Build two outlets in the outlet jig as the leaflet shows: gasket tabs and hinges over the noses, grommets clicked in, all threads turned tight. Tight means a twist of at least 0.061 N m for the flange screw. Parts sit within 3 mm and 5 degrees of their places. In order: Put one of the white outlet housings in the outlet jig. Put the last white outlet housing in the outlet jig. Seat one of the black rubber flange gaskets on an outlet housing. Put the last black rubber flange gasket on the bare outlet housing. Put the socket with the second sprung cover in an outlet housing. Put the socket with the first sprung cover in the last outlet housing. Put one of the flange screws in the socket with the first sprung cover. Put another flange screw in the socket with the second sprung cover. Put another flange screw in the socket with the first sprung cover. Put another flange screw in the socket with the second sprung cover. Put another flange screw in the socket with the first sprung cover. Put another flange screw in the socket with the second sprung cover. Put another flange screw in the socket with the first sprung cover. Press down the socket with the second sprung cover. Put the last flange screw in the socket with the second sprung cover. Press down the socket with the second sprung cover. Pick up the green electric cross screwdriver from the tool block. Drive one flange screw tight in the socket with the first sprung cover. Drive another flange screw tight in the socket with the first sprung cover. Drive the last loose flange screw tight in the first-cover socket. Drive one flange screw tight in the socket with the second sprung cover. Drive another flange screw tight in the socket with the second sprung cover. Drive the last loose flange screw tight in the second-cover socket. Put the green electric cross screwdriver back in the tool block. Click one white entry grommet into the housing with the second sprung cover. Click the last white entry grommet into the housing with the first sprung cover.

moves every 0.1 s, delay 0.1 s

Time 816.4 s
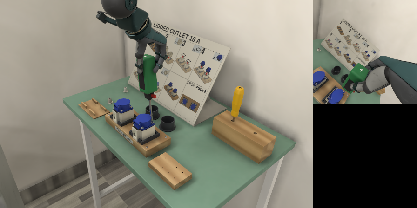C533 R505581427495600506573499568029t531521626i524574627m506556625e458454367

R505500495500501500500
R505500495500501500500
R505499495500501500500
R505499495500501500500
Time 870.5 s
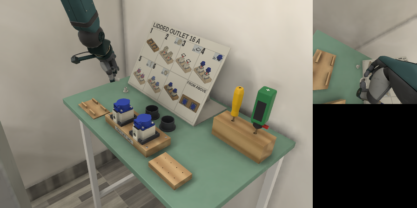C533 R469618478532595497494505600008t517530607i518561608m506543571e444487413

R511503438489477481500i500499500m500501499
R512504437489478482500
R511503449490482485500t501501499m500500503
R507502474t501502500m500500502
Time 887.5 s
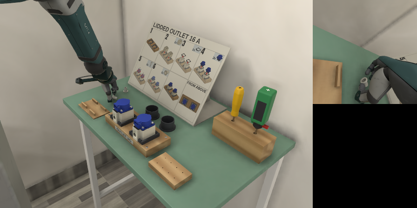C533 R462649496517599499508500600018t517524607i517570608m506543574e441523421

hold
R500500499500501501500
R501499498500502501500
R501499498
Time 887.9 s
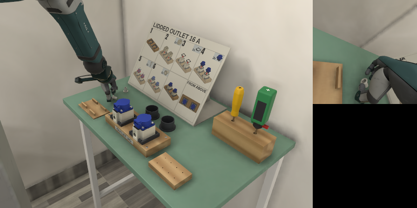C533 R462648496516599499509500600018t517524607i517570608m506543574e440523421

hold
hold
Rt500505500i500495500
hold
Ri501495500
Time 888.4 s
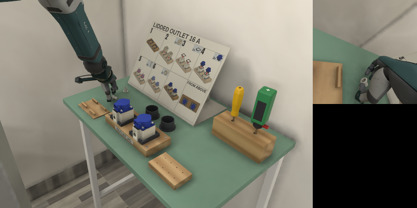C533 R462648496516599499509500600015t517526607i517568608m506543574e441522421

Ri501494500
hold
Rt500502500
Rt501503499
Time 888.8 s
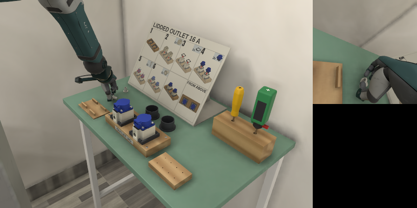C533 R462648496516599499509500600009t517529607i518562608m506543574e441522421

hold
Rt500499499i500498499
Rm500500498
Rt499500500i500496499
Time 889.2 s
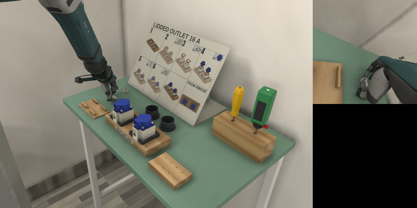C533 R462648496516599499509500600008t518530606i518562608m506543574e441522421

Rt500501500i500497499m500500498
Rm500501498
hold
hold
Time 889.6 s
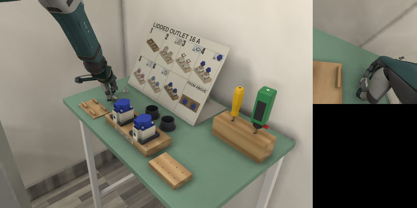C533 R462648496516599499509500600008t518529607i518561608m506544571e441522421

Ri500499499
Rt499500500i500499500m500499501
Rt500498500i500502500
Rt499495501i499504500
Rt500492501i499510500m500500501
Rt500496499i499508499m500500502
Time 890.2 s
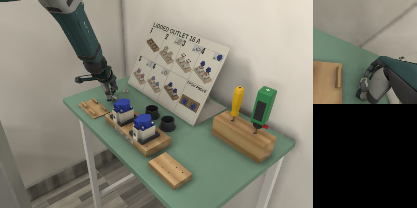C533 R462648496516599499509500600011t517527607i518563608m506543571e441522421

Rt500499499
hold
Rm500500501
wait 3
R501500500500501501500
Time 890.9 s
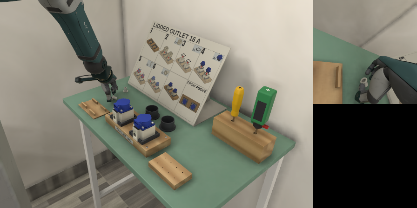C533 R462648496516599499509500600018t517523607i517571607m506543574e441522421

R502499500500503502500
hold
hold
hold
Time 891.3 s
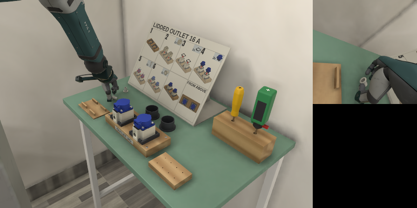C533 R463648496514599498512500599018t517523607i517571607m506543574e441522421

Rt500505500i501490501
hold
Ri501495500
Ri500497499
hold
Rt500502500i500498500
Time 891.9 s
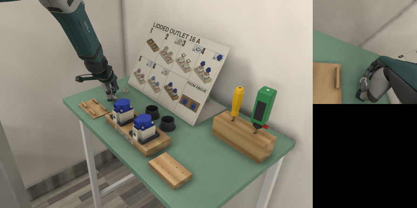C533 R463648496514599498512500599010t517528607i518563608m506543574e441522421

Rt500504500
Rt500501500
Rt501500499i501498499m500501499
Rt501501499i501497499m500501498
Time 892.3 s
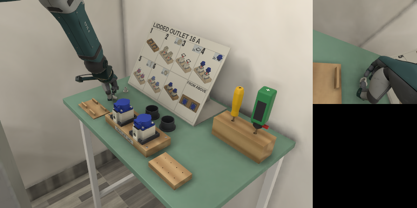C533 R463648496514599498512500599007t517530607i518562608m506543574e441522421

Rm500500498
Rm500500498
hold
hold
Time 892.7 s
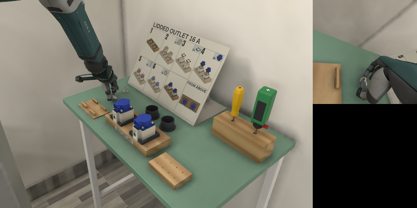C533 R463648496514599498512500599007t518530607i518562608m506544571e441522421

R500487500m500500499
R500472500
R500457500
R500449498
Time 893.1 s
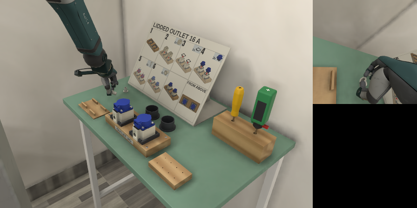C533 R463640496514599498512500599007t518530607i518562609m506544570e441516421

R502445492498497498500
R504447483497493494500
R507463465494487489500
R509481449491481485500
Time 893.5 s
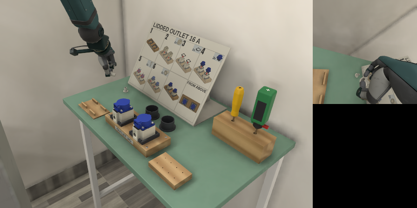C533 R464617490521598498504501600007t518530607i518562609m506544570e440494417

R511494442490478483500
R513501440489478483500
R514504438489478483500
R515504438489479484500
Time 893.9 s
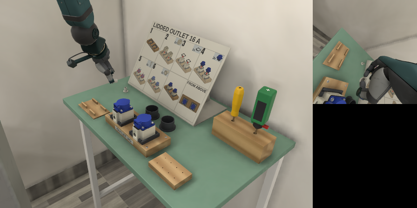C533 R470614465546589496475518595007t518530607i518562609m506544570e443480410

R516503438488479484500
R516503437488480484500
R517504437488481485500
R517506439487482486500
